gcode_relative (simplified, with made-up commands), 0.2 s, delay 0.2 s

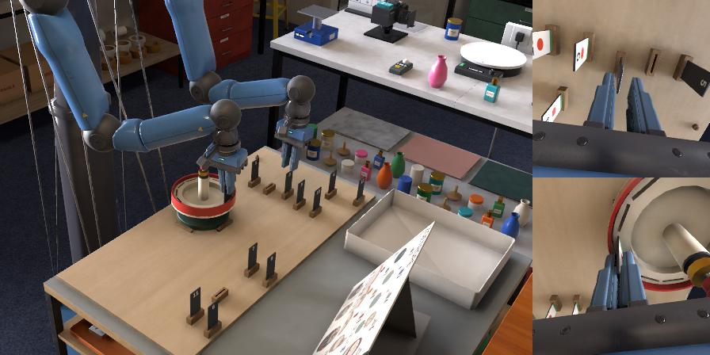R 436 15 129, -2 10 -99, -98 -19 0, 6. L 485 230 122, 0 -10 -100, -100 -1 0, 18. Base. Camera 1314 -1081 1066, -48 69 -54, 80 60 6

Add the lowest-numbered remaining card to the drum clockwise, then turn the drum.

T1 G91 G1 X-5.8 Y12.3 Z0.5 A0.0 B0.0 C10.9 S0.0
